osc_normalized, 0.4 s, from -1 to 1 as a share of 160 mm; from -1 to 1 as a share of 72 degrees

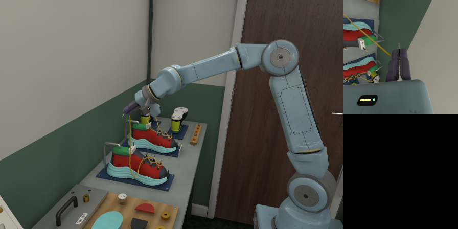R 680 -44 348, 77 7 -64, 53 50 69, 4. Camera 367 722 630, 19 -92 -33, -97 -22 7

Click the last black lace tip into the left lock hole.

[0.049, -0.210, -0.460, -0.325, 0.030, 0.237, 1.00]
